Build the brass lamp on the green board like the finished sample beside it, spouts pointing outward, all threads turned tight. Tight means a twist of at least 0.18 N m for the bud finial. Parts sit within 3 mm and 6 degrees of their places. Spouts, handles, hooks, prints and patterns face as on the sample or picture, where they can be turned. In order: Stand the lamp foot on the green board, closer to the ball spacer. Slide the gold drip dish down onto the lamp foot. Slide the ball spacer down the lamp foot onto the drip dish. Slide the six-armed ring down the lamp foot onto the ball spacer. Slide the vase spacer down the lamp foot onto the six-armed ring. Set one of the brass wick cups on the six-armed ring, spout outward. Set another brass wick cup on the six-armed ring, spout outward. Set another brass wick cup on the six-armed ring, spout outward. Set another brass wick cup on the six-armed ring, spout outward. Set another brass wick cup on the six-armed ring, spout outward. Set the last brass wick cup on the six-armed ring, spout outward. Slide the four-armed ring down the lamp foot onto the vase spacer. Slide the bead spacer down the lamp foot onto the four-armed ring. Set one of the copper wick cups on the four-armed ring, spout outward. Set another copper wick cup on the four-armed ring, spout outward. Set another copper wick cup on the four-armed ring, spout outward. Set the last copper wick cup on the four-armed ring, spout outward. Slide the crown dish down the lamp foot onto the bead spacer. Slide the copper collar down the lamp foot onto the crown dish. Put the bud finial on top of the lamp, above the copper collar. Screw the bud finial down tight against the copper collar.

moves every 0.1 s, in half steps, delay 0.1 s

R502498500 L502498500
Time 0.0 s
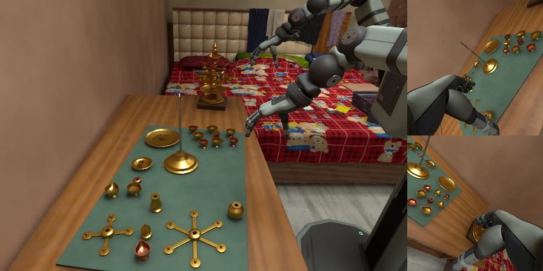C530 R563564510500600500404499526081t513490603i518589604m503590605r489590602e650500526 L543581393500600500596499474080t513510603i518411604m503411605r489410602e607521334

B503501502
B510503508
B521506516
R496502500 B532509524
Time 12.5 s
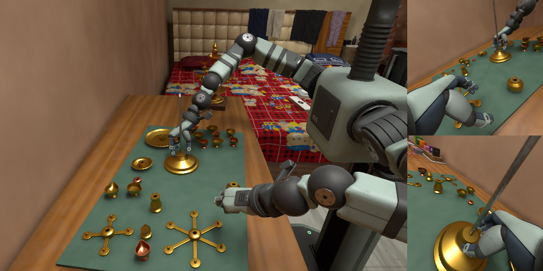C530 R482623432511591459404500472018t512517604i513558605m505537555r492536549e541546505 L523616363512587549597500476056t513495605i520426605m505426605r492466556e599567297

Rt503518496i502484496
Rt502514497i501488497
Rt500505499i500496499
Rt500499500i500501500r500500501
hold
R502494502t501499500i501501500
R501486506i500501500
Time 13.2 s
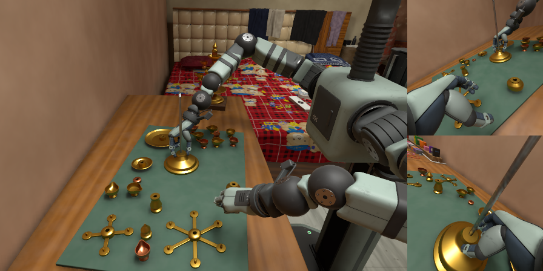C530 R482623432511591459404500472020t511515604i513559605m505538554r492536549e542546505 L523616363512587549597500476056t513495605i520426605m505426605r492466556e600567297

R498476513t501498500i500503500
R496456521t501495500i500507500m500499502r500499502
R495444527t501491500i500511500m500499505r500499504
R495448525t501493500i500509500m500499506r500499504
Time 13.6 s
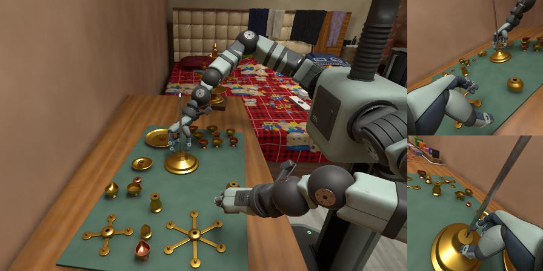C530 R481616434511591459404500472026t512512604i513565606m505537555r492535550e545541508 L523616363512587549597500476056t513495605i520426605m505426605r492466556e600567297

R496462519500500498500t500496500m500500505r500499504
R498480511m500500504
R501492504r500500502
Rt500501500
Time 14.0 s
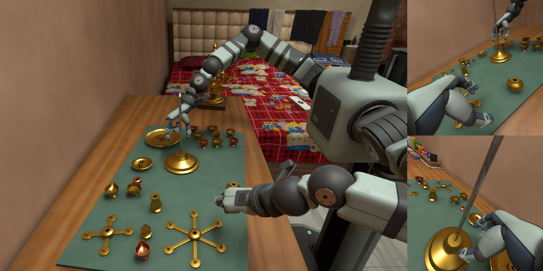C530 R480610437512590459404500472035t513506605i513572605m505536561r492534554e546539509 L523616363512587549597500476056t513495605i520426605m505426605r492466556e599567297

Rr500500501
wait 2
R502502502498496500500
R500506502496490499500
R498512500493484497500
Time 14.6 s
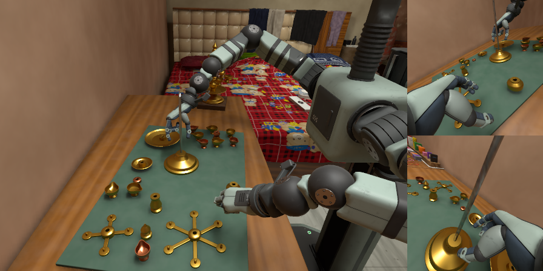C530 R480610437513590459405500470034t513507605i513572605m505536562r492534555e546540509 L523616363512587549597500476056t513495605i520426605m505426605r492466556e599567297

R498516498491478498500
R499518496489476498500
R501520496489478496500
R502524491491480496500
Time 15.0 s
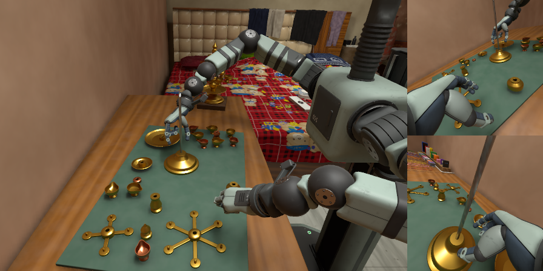C530 R479613437522587456410500456034t513507605i513572605m505536562r492534555e544546510 L523616363512587549597500476056t513495605i520426605m505426605r492466556e599567297

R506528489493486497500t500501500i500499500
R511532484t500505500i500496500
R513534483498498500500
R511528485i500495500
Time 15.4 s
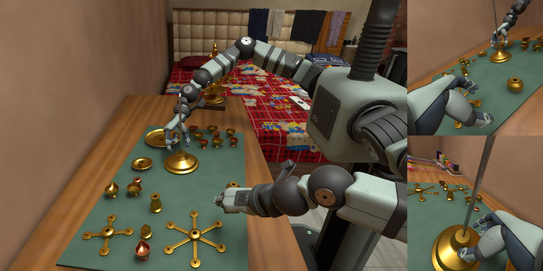C530 R480619434527585455414500449033t513508605i513571605m505536562r492534555e541550508 L523616363512587549597500476056t513495605i520426605m505426605r492466556e600567297

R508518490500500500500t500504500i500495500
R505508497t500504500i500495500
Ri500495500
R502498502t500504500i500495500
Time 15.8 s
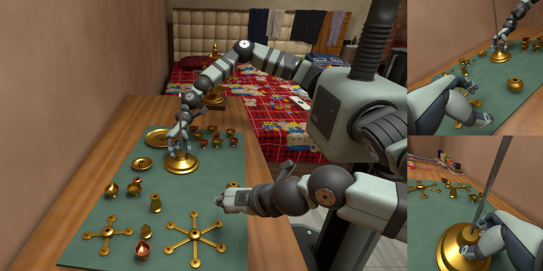C530 R482623432527585455414500448024t513514605i513564606m505536562r492534555e540552507 L523616363512587549597500476056t513495605i520426605m505426605r492466556e600567297

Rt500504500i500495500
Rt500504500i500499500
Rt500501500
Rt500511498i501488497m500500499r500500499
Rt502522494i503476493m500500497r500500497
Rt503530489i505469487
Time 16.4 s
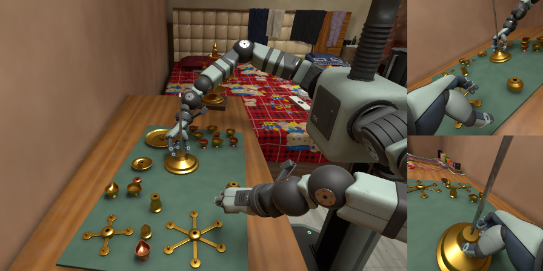C530 R482623432527585455414500448017t513518604i513560605m505536561r492534554e540552507 L523616363512587549597500476056t513495605i520426605m505426605r492466556e600567297

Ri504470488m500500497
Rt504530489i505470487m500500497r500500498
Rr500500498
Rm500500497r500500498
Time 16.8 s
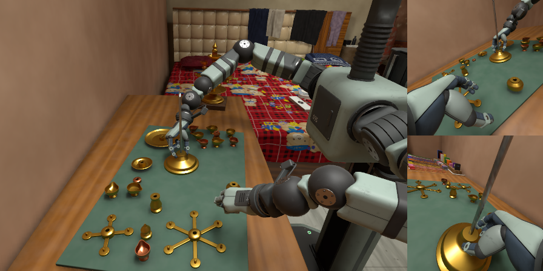C530 R482623431526585454414499448016t512519604i512559605m505536558r492534551e540552507 L523616363512587549597500476056t513495605i520426605m505426605r492466556e599567297

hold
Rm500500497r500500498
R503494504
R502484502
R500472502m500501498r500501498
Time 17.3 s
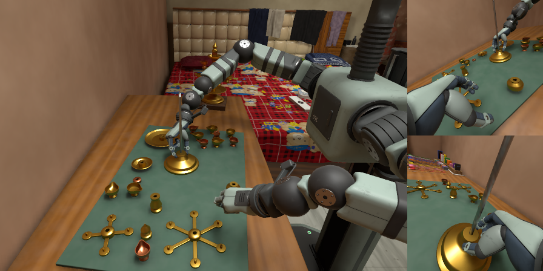C530 R482623431527585454414499448016t511520604i512559605m505536554r492534549e540552507 L523616363512587549597500476056t513495605i520426605m505426605r492466556e599567297

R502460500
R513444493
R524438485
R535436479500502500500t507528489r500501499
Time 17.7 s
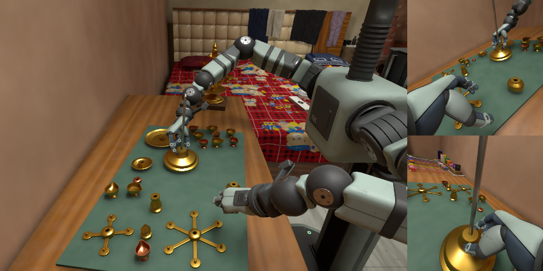C530 R483618431527585455414500448016t509520604i512559605m505537553r492535548e542548508 L522616364512587548597500476056t513495605i520426605m505426605r492466556e600568297

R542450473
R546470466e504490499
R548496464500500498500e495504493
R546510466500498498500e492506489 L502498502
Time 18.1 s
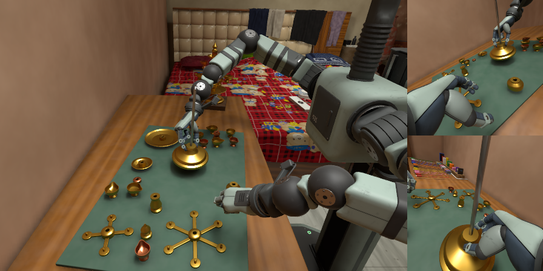C530 R494612423528585455414501449015t509520604i512559605m505537553r492536547e544543508 L523616363512587549597500476056t513495605i520426605m505426605r492466556e600568297

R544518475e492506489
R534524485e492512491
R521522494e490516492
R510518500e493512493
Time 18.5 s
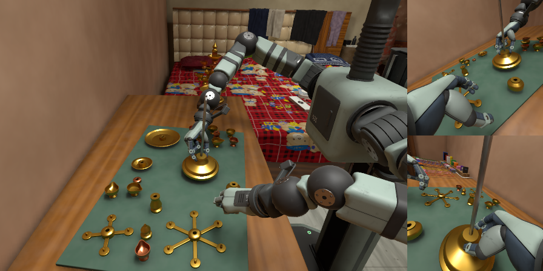C530 R500619419529585455414502449015t509520604i512559605m505537553r492536547e542546507 L523616363512587549597500476056t513495605i520426605m505426605r492466556e600567297

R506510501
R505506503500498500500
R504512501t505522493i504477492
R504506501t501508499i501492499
